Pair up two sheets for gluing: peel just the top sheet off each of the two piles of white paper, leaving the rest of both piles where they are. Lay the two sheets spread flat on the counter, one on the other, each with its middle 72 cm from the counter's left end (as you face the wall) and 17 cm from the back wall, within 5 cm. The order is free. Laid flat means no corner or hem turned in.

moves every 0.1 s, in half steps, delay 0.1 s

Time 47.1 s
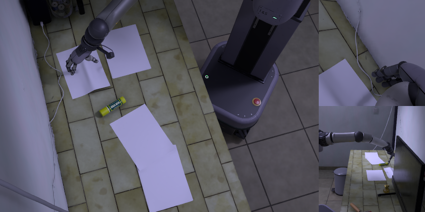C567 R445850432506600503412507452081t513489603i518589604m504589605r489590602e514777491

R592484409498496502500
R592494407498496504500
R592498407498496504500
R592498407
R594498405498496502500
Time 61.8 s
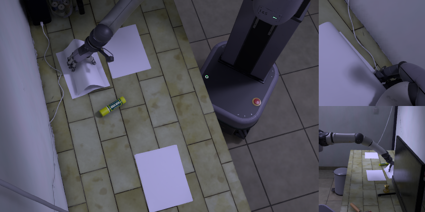C567 R439870443499600500406499466081t512488603i518590604m504590604r489590601e513787489

R502506500t498484488i500517487
R502504500r500508494
R504502500t502496496i500504495m500503498
R504500500i500502498r500502498
R504500500i500501499
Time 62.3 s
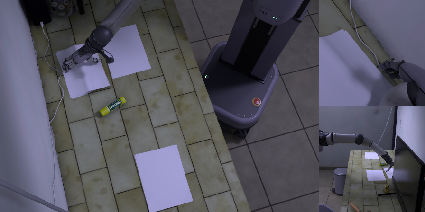C567 R439872443499600500406499466081t512469589i518610590m503610591r489610588e513788489

R502500500
R502502500
R502502500
R502504502
R502504502
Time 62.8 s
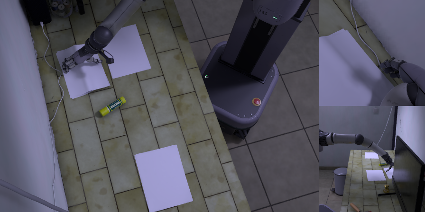C567 R439873443499600499406499466081t513469589i518610590m503611591r489611587e513789488

R502504502
R502502500
hold
R504496500
R504480500
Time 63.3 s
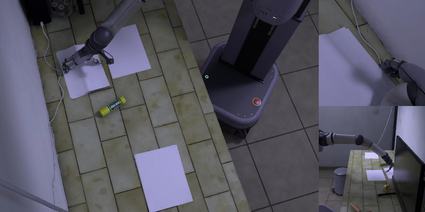C567 R439874443499600499406499466081t513469589i518610590m503611591r489611587e513790488

R504458500
R502432502
R504414502
R508402503
R516396505e509426535
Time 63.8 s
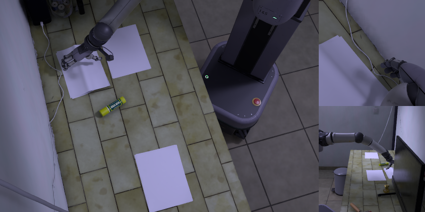C567 R439863443499600499406499466081t513469589i518610590m503610591r489611587e513780493

R529396508e513422541
R543400513
R557408516
R568418519
R572430521
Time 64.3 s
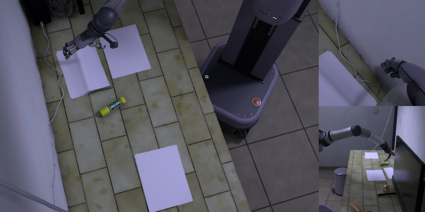C567 R447842446499600499406498466081t513469589i518610590m503611591r489611587e517763503

R570438521
R559450518
R547460515
R531476508
hold
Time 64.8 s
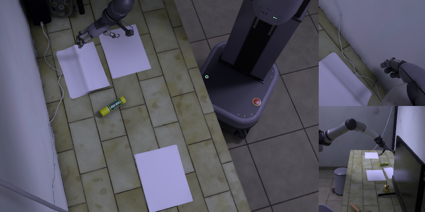C567 R459831450498600499406498466081t513469589i518610590m503611591r489611587e523753512

hold
hold
hold
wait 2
R502500498
hold
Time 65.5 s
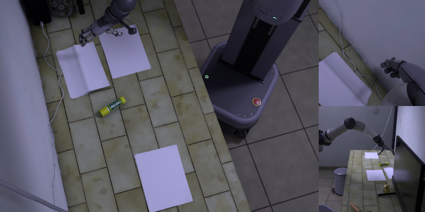C567 R460830450499600499406499466081t513469589i518610590m503611591r489611587e523753512

hold
hold
hold
hold
hold
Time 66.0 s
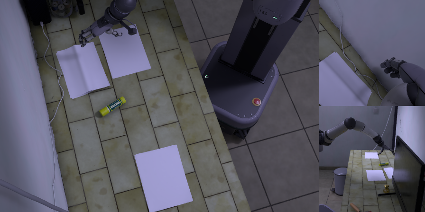C567 R460831449499600499406499466081t513469589i518610590m503611591r489611587e523753511

hold
hold
hold
hold
hold
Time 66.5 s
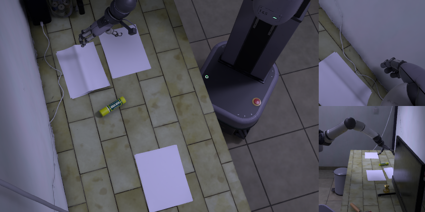C567 R460831449499600499406499466081t513469589i518610590m503611591r489611587e523753511

done
